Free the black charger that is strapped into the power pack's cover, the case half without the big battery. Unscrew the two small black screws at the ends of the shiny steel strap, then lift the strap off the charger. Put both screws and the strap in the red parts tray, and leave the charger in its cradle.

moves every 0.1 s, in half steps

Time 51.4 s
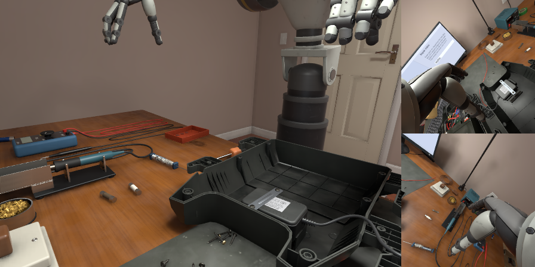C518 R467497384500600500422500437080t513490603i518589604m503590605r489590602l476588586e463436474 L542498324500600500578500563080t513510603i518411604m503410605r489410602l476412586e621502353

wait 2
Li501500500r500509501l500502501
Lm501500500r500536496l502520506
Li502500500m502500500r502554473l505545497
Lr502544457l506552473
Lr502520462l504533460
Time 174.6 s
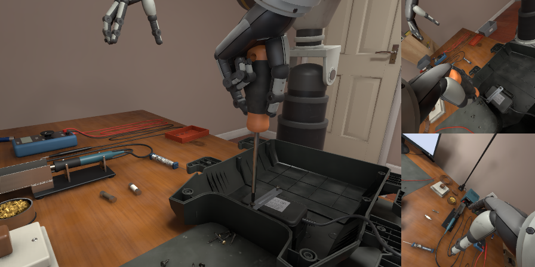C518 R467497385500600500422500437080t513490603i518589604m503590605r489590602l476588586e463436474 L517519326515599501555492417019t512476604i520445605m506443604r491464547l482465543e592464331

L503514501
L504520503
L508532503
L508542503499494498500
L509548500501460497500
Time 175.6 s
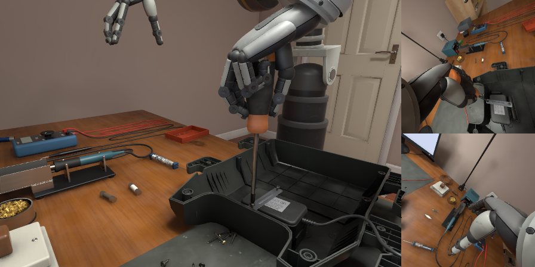C518 R468497385500600500422500437080t513490603i518589604m503590605r489590602l476588586e463436474 L516519326508599510599493490019t512477604i520446604m506444604r491464547l482465543e610462330

L511550499504418498500e537506504
L511550499503422496500e525514506
L511550499503422496500
L511550499503416496500
L511550499503412496500
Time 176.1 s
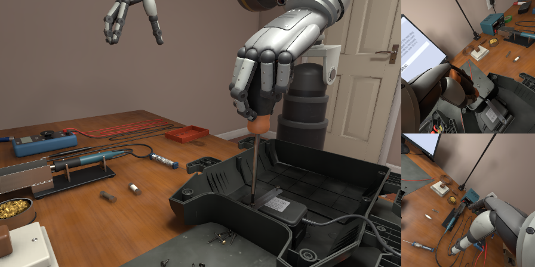C518 R468497385500600500422500437080t513490603i518589604m503590605r489590602l476588586e463436474 L516519326497599514580494560019t512477604i520446604m506444604r491464547l482465543e615463331

L511550499503408496500
L511550499503404496500
L512550501503400496500e451540508
L510550502503400496500e441540511
L508550503503402496500e434542514
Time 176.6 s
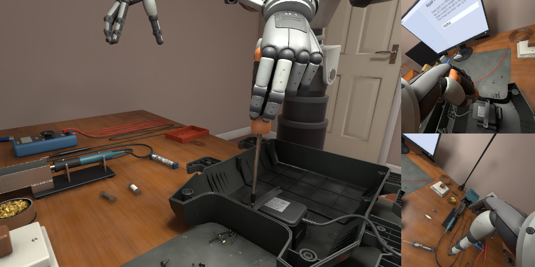C518 R468496385500600500422500437080t513490603i518589604m503590605r489590602l476588586e463436474 L517519325485599507505493600019t511477604i520446604m506444604r491464547l482465543e605469332

L508550503503406496500e433542518
L508550503502438495500
L505550502502474495500
hold
L505550502
L505546502
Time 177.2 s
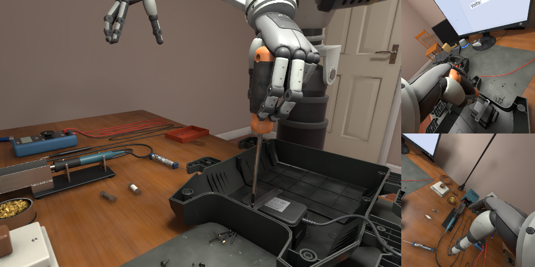C518 R468496385500600500422500437080t513490603i518589604m503590605r489590602l476588586e463436474 L517519325483599502469493595019t511477604i520446604m506444604r491464547l482465543e595473334

L500528500502494495500
L495506498502490495500
L494498496501492497500
L497494499
L500492500
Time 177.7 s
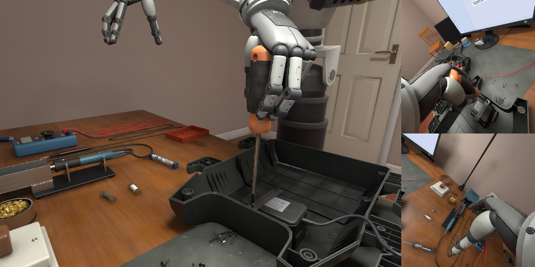C518 R467497384500600500422500437080t513490603i518589604m503590605r489590602l476588586e463436474 L516519324485599502464493593019t512476604i520445605m506443604r491464547l482465543e593473334

L500496500498504501500
L502502499500540500500
L503506501499584498500e566476486
L505504502499608498500
L504502503502612499500
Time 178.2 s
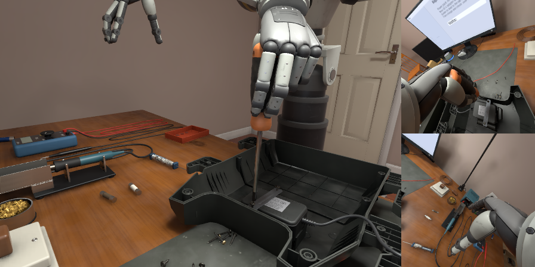C518 R467496385500600500422500437080t513490603i518589604m503590605r489590602l476588586e463436475 L517518325488599508515494599019t512476604i520445605m506443604r491464547l482465543e604469332

L501504502502610499500
L501502502500608500500e554468497
L504502503501598502500
L503500501501586502500e518474496
L503502501500582500500
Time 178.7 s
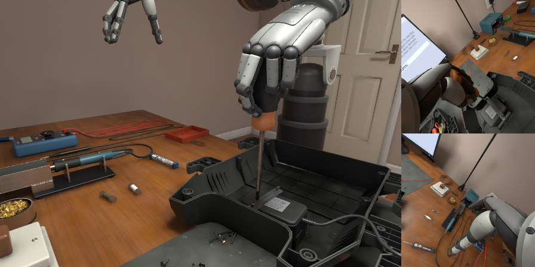C518 R468496385500600500422500437080t513490603i518589604m503590605r489590602l476588586e463436474 L518518326501599514588493546019t512476604i520445605m506443604r491464547l482465543e617461331

L501500502502580499500
L503500501502580499500
L502500504500582500500
L503502505500588500500
L504502503500596500500
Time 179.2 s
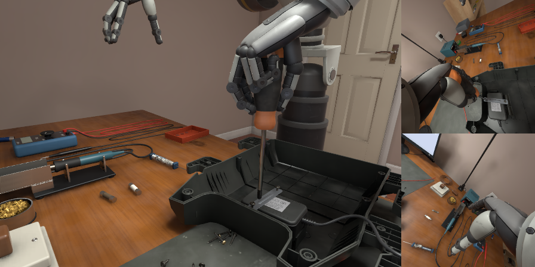C518 R467496385500600500422500437080t513490603i518589604m503590605r489590602l476588586e463436474 L519518327511599510596492472019t512476604i520445605m506443604r491464547l482465543e611462330

L504502503500604500500
L504502505500604500500e420504505
L502500504500570500500
hold
hold
